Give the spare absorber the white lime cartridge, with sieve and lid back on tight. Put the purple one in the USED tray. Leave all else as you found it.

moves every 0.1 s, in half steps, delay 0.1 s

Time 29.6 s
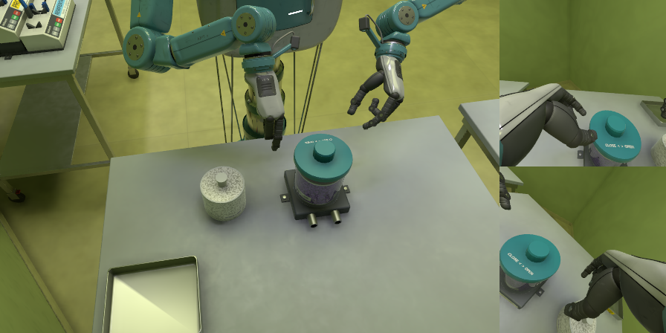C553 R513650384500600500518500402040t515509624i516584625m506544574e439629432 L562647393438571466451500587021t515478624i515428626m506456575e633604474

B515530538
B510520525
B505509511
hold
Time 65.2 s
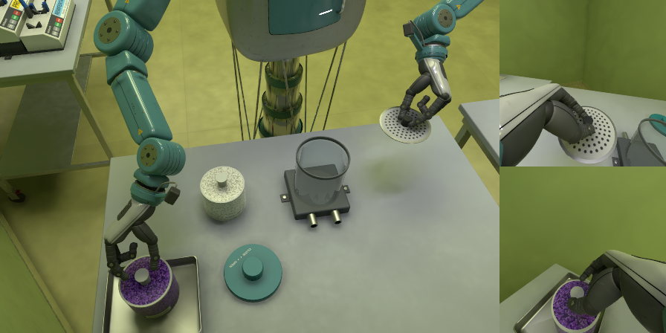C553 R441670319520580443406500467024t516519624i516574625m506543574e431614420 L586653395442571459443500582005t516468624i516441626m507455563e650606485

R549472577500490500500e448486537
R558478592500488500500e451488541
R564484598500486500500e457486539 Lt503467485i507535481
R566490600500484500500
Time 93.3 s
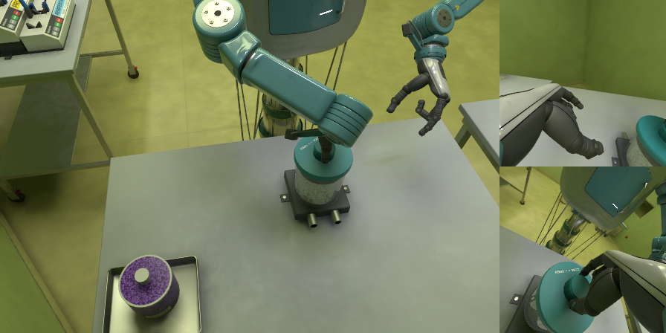C553 R537660381500600500530500595024t511519624i521573626m506544569e482598401 L585653395442571459442500582050t515498624i515409625m507456574e649608485

R500504498500608500500
R500502500500614500500t511537488m500500497
R498502500500610498500e397500515
R498502500500602498500
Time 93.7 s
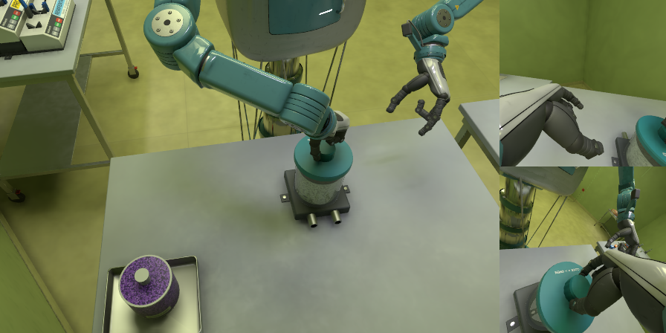C553 R537660380499600500590501543024t512519624i521573626m506544565e455601402 L585653395442571459442500582050t515498624i515409625m507456574e649608485

R498502502500592500500t510537487m500501498e439498516
R500504502500586500500
R500504502500586500500t511537487
R500504504500588500500
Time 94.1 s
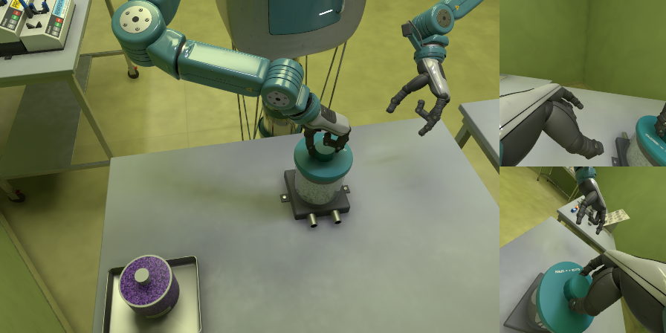C553 R537660380499600500599501486025t513519624i521573626m506545563e446601404 L585653395442571459442500582050t515498624i515409625m507456574e649608485

R502502504500590500500
R502502504500600500500
R502504502498612500500t511537487
R504502502498620500500
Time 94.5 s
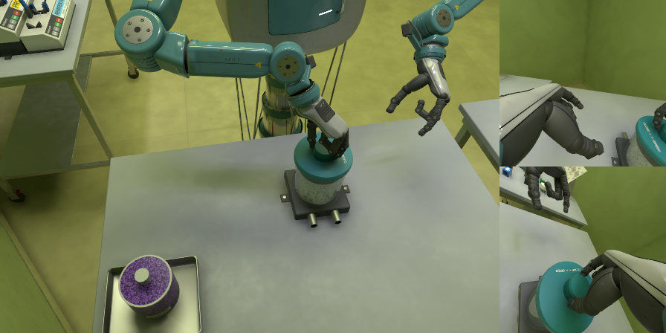C553 R537660380499600501569501428025t515519624i521573626m506545563e447608407 L585653395442571459442500582050t515498624i515409625m507456574e649608485

R504502502498622500500
R506502502500610500500e601538513
R506502500500588500500
R506502500498556502500
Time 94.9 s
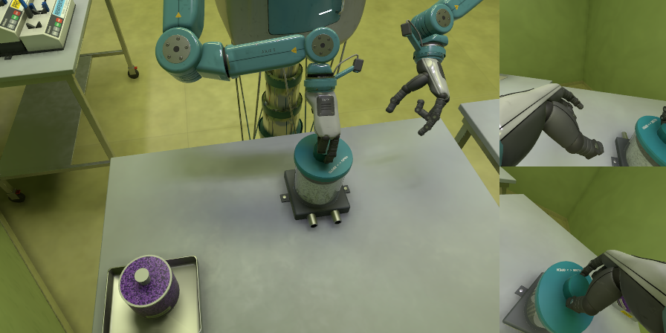C553 R536660380500600501493501400025t518519625i520573626m506545563e465618410 L585653395443571459442500582050t515498624i515409625m507456574e649608485

R506502500498524502500
hold
hold
R500500500
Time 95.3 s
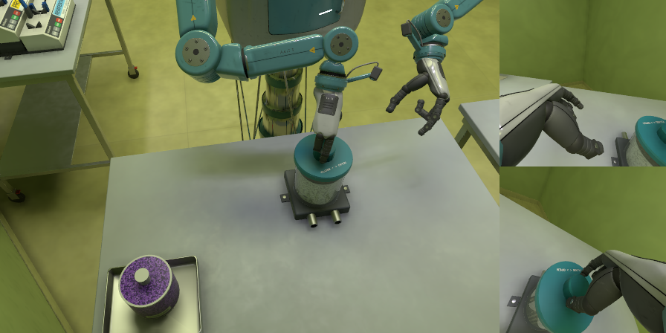C553 R536660381500600500468500405025t518519625i520573626m506545563e472620412 L585652395443571459442500582050t515498624i515409625m507456574e649608485

hold
hold
R504500498
R500500500
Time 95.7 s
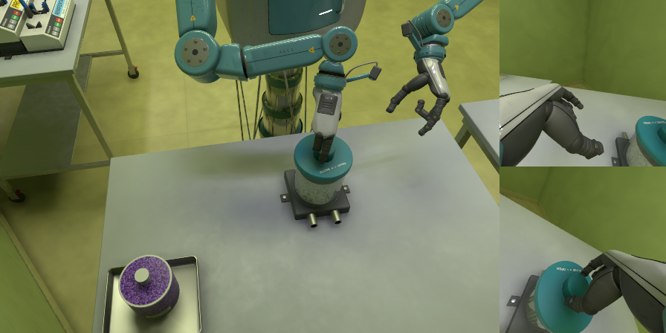C553 R536660381500600500468500405025t520519625i520573626m506545563e472620412 L585653395442571459442500582050t515498624i515409625m507456574e649608485

hold
hold
hold
R506500498500498500500t503532490i500466487
R510502497500494500500t501514497i498486497
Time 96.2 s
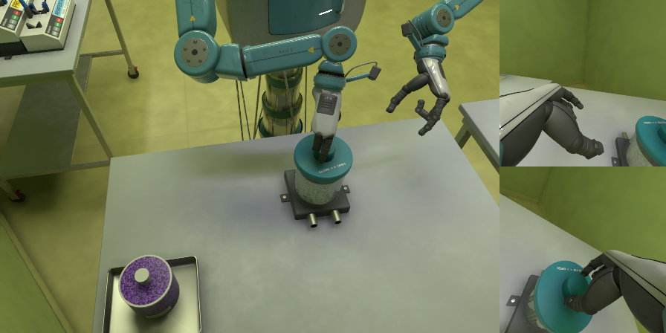C553 R536660381500600500469500405025t522519625i520573626m506545563e471620412 L585653395442571459442500582050t515498624i515409625m507456574e649608485

R510502497500486500500t500499500i500501500
R508502499500478500500
R506502498500460498500t502499500i502502500
R502500500500442500500t501499500i501501500
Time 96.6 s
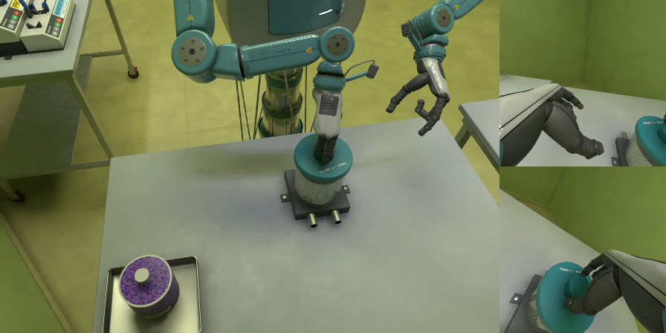C553 R537660380500600500481500402029t521516625i520576626m506545563e470620411 L585653395442571459442500582050t515498624i515409625m507456574e649608485

R498500500500420500500t500495500i500504500m500500501e425472487
R498500500500402500500t497494500i498506500m500499505
R500500500502392500500t495496500i496505500m500498507
R500500502502392500500t495499500i496502500m500498508e429448489
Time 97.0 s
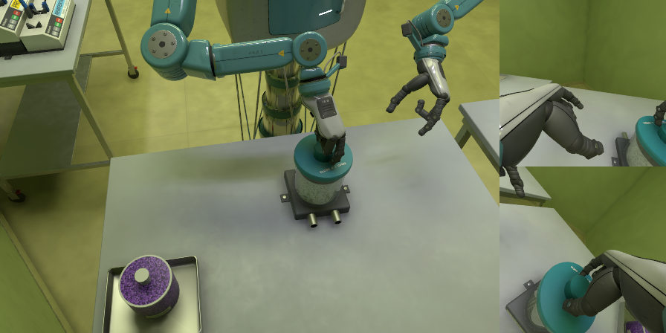C553 R537660380499600500541500409035t520512625i519580626m506544566e456615409 L585653395442571459442500582050t515498624i515409625m507456574e649608485

R500500500502398498500m500500506
R498500500502402498500t498501500m500501504e471440480
R498500498502408498500
R500498496500414498500
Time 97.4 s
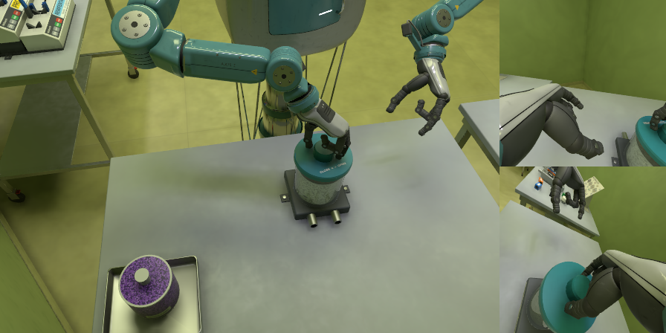C553 R537661381499600500592501460035t516512625i516581626m506544573e446604406 L585653395442571459442500582050t515498624i515409625m507456574e649608485

R500498496500416498500i499500500m500500501
R500498498500412500500
R502498500500410500500
R502498502502404500500
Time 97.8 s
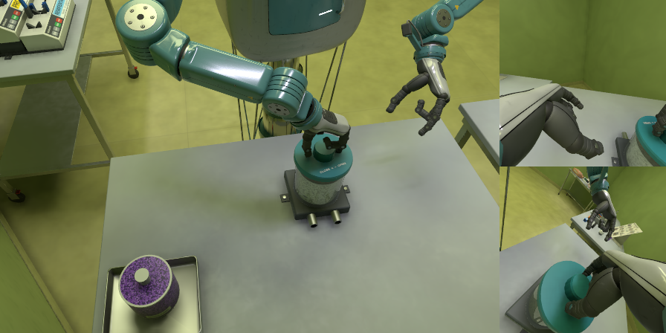C553 R537660380499600500598501522035t516512625i515581626m506544574e450599403 L585653395443571459442500582050t515498624i515409625m507456574e649608485

R502500502502396500500
R502500502500390498500
R502500502500390500500
R500500502500404500500e616472499
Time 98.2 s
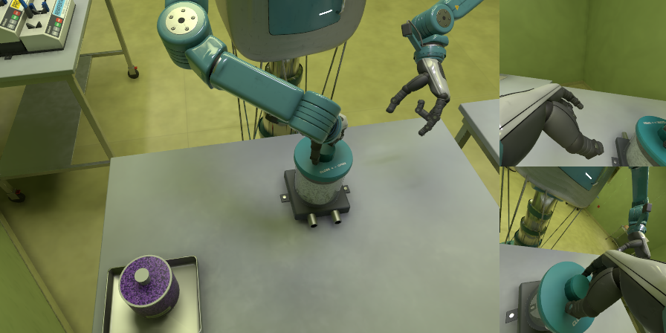C553 R537660380501600500556499583035t516512625i515581626m506544574e469600400 L585653395443571459442500582050t515498624i515409625m507456574e649608485

R500498500498422502500
R498498498498450502500
hold
hold
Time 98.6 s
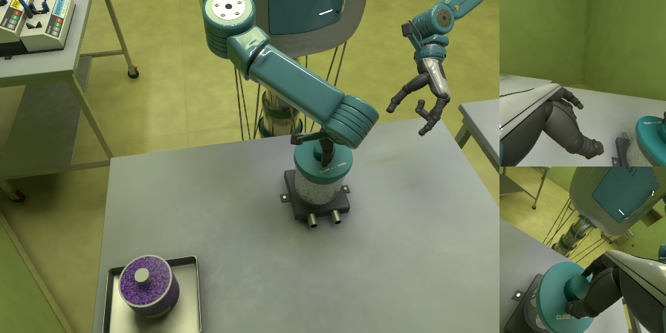C553 R537660381500600500512500599035t516512625i515581626m506544574e488595401 L585653395442571459442500582050t515498624i515409625m507456574e649608485

hold
hold
Rt499504500i500496500
Rt499505500i500495500
Ri500495500
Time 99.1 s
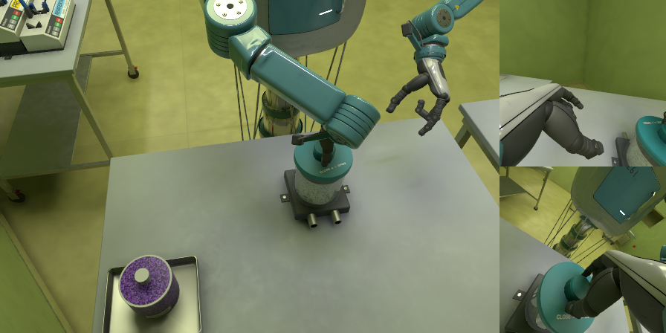C553 R537660381500600500512500599034t515513625i515580626m506544574e489595401 L585653395442571459442500582050t515498624i515409625m507456574e649608485

Rt500504500i500494500
Rt500504500i500498500
Rt501508499i501490498m500500499
Rt502521495i503477494m500500497
Rt503533490i505465488
R500500500500504500500t504535489i505464487m500500497
R498500500500518500500t504536488i504463486m500500497
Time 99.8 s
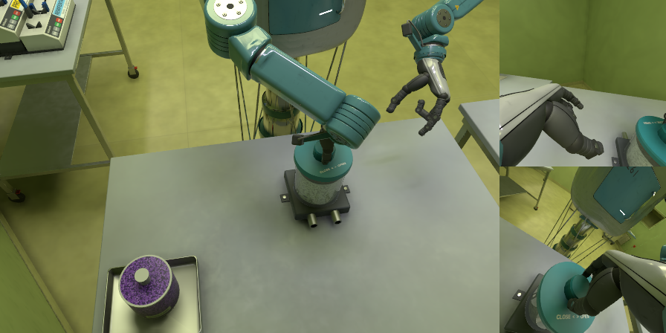C553 R537660381500600500512500599026t515518624i516575625m506544572e489595401 L585653395442571459442500582050t515498624i515409625m507456574e649608485

R498500500500536500500m500500497
R498500500500558500500m500500497
R498500500500578500500t507535488m500500497e402510492
R498502500500600500500
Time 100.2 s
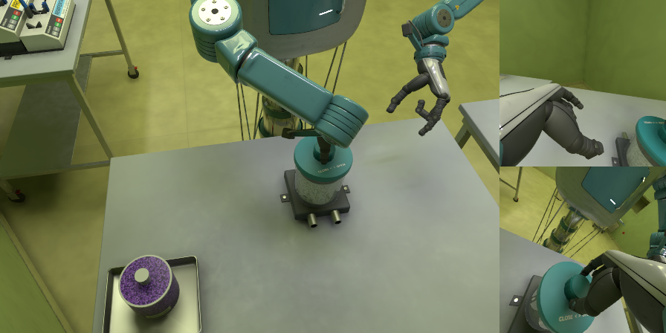C553 R537660380500600500542500591025t512519624i520574626m506544568e475597400 L585653395442571459442500582050t515498624i515409625m507456574e649608485

R498500500500612500500t508535488m500500497
R498500500500610498500e389498513
R498500500500602498500t509535488m500501497
R498500502500594500500
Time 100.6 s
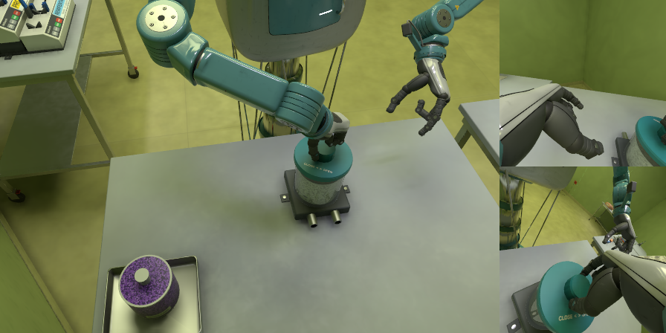C553 R537660380499600500590501544025t513519624i520575626m506544565e457598401 L585653395442571459442500582050t515498624i515409625m507456574e649608485

R498500502500586500500
R500502504500580498500e467500510
R500502504500580498500
R500500504500582500500
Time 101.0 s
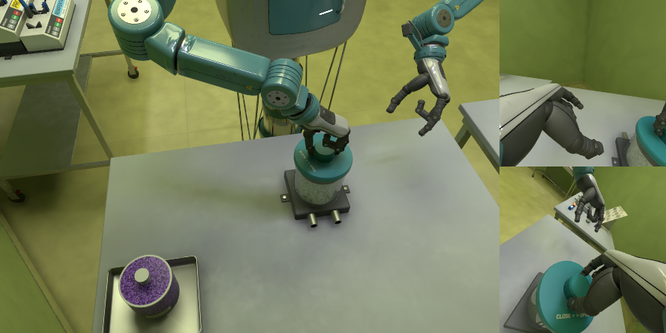C553 R537661380499600500598501483025t516519624i520574626m506545563e446596403 L585653395442571459442500582050t515498624i515409625m507456574e649608485

R502500504500584500500
R502500504500596500500t508535488
R502500502500610500500
R504500502498610498500
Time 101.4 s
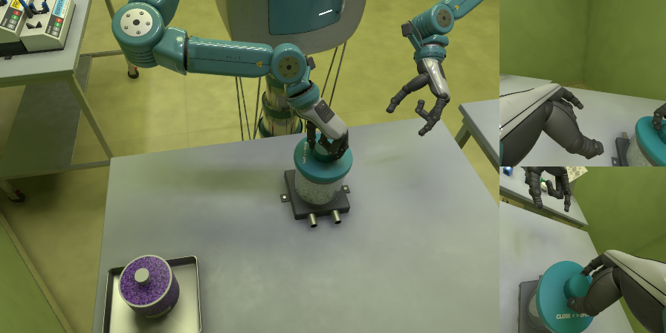C553 R537661380499600500570501428025t516519624i520574626m506545563e447603405 L585653395442571459442500582050t515498624i515409625m507456574e649608485

R504500502498598498500
R504500500498582500500e572530505
R504500500500566502500
R504500500500552500500t513537487
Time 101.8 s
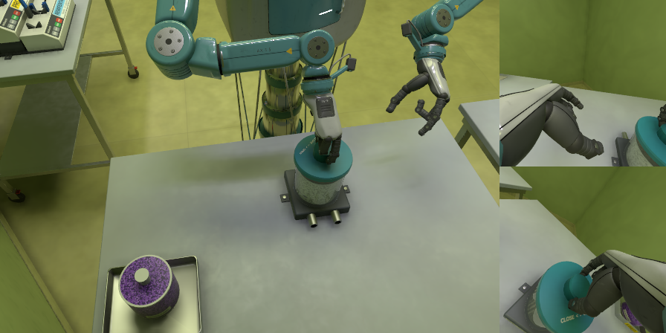C553 R537661380500600500507500400025t512519624i521574626m506545563e461613407 L585653395443571459442500582050t515498624i515409625m507456574e649608485

R502500500500542500500
R500498500500528500500t516537487i499464486
hold
Rt518537487
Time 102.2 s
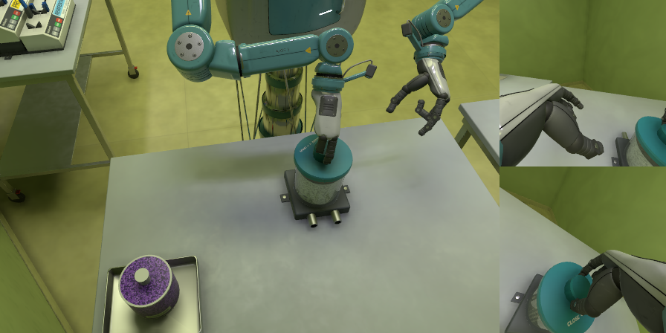C553 R537661380500600500479500402024t510520624i521573625m506545563e469616408 L585653395442571459442500582050t515498624i515409625m507456574e649608485

hold
Rt520537487i501465487
hold
R502500500t514534490i502467488
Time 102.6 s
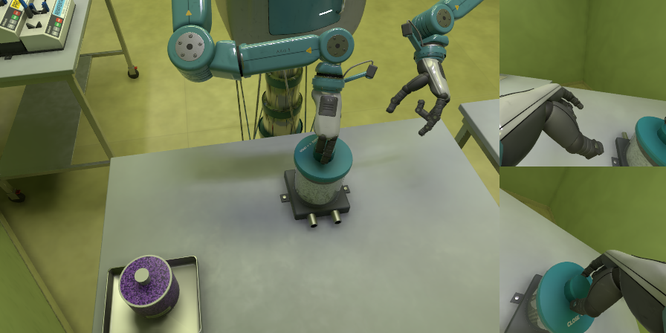C553 R537661380500600500478500402025t511519624i515573625m506545563e469616408 L585653395442571459442500582050t515498624i515409625m507456574e649608485

R502498500t509516497i503485497
Rt499500500i503500500
Rt500499500i503501500
Ri502502500
R502498500t501499500i501501500
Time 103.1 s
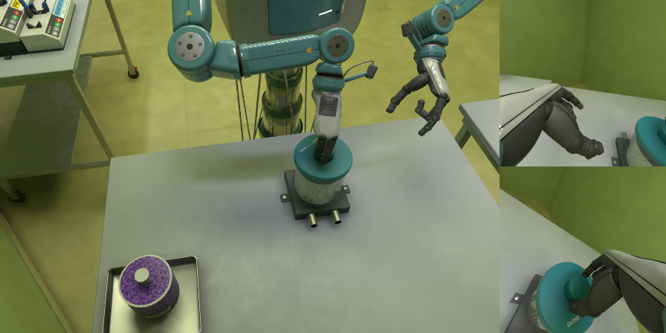C553 R537661380500600500478500403028t509517624i517575625m506545563e469616408 L585653395442571459442500582050t515498624i515409625m507456574e649608485

Rt501497499i501503500
R500492500t503490500i499510500m500499505
R498482500t504487500i499515500m500499506
R496468500498502498500t503485500i498517500m500500506
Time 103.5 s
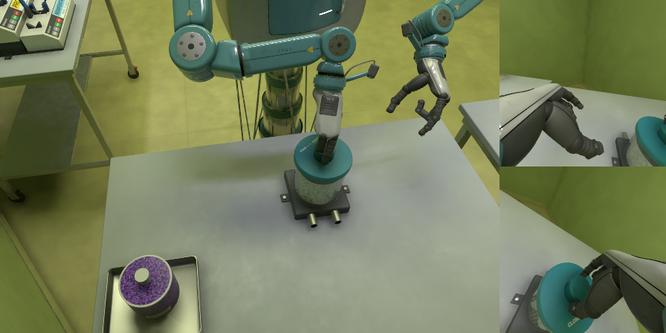C553 R537659380500600500477500403038t511510624i517582625m506544566e470615408 L585653395442571459442500582050t515498624i515409625m507456574e649608485

R490456497498504496500t503485500i499514500m500500506
R470454494497510488500i499509500m500500505e464486494
R449460489493518478500t501495501i499503500e434492500
R427472485488524467500m500500502e405502516
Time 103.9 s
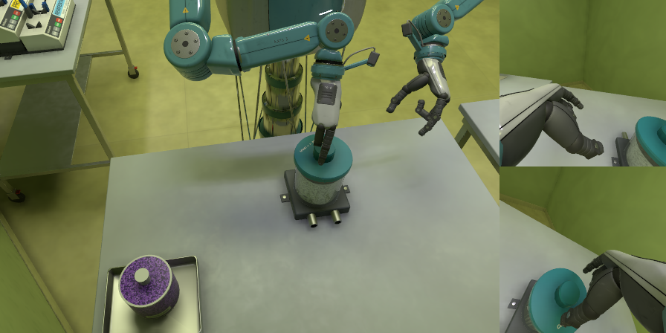C553 R533650379507600498472500404063t515494624i516600625m506544573e462613407 L585653395442571459442500582050t515498624i515409625m507456574e649608485

R413480482483530459500e386510533
R405488480479536455500e379510548
R403496482475538454500e384506559
R409506482473536458500
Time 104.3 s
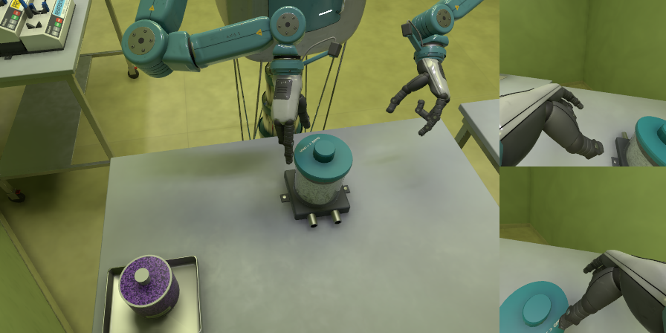C553 R516646375534592480450500413063t515493625i515599626m506544574e437614416 L585653395442571459442500582050t515498624i515409625m507456574e649608485

R413514482472532464500
R425520485476526472500
R441524488481520479500
R462526494487512485500
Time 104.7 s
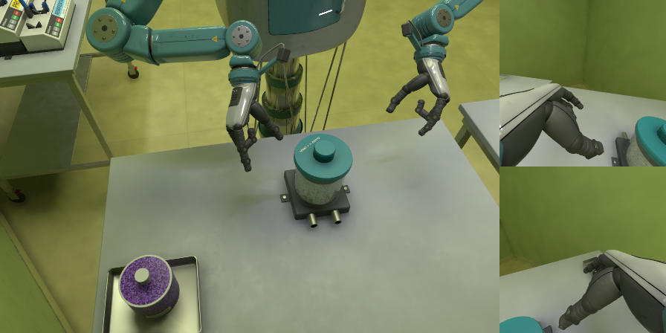C553 R499649370548576456433500426063t515494625i515599626m506544574e422614428 L585653395442571459442500582050t515498624i515409625m507456574e649608485

R480524497493508492500
R492518497
hold
hold
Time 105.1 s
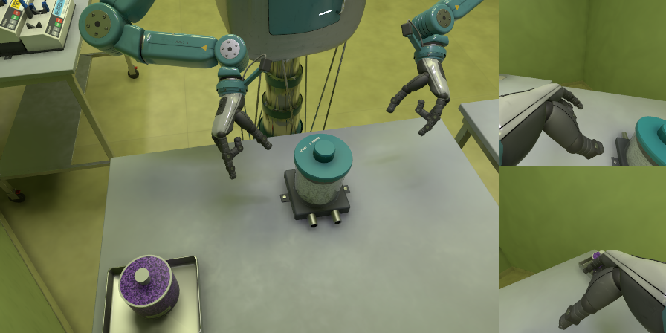C553 R495653369550571450429500430063t515494625i515599626m506544574e420614431 L585653395442571459442500582050t515498624i515409625m507456574e649608485

hold
hold
hold
hold
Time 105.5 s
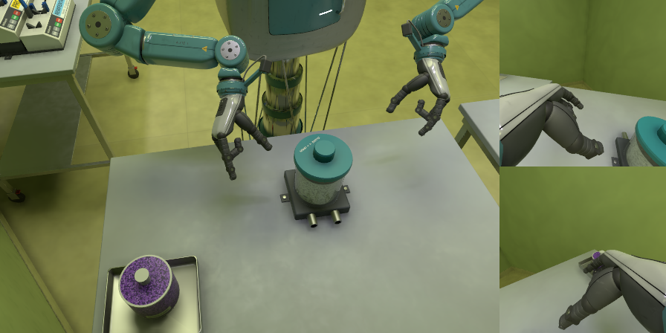C553 R495653369550571450429500430063t515494625i515599626m506544574e420615431 L585653395442571459442500582050t515498624i515409625m507456574e649608485

hold
hold
hold
hold
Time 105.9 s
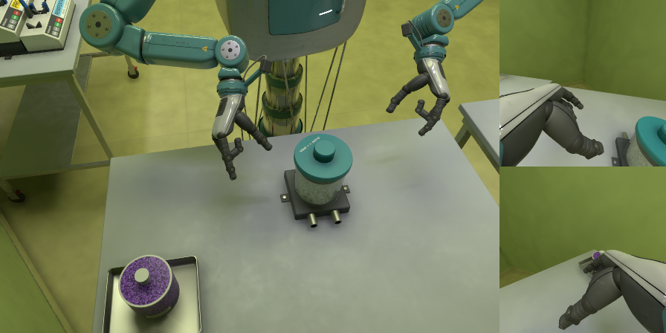C553 R495653369550571450429500430063t515494625i515599626m506544574e420615431 L585653395442571459442500582050t515498624i515409625m507456574e649608485

done
